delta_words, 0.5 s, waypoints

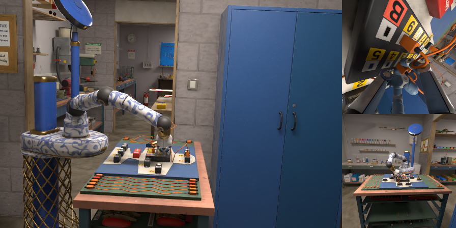R -16 478 1769, 2 71 70, 1 -70 71, 22, tips 0 28 101, 15 3 148, -14 2 147. Base. Camera 555, 1 15 99, 100 -4 0

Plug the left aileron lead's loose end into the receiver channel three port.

R up 1 near 1 open 12t500500499i506508499m493508499 B500500500
